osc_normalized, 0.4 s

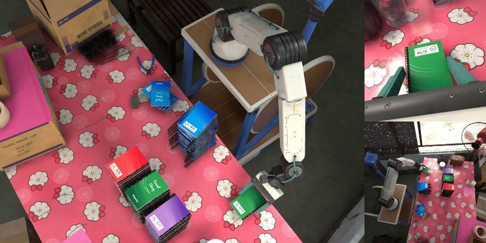R 584 560 50, 75 0 -66, 0 -100 0, 86. Camera 1046 732 1546, -27 -36 -89, -82 57 2

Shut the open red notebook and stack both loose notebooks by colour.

[0.104, -0.060, 0.515, -0.019, -0.005, 0.014, -0.38]
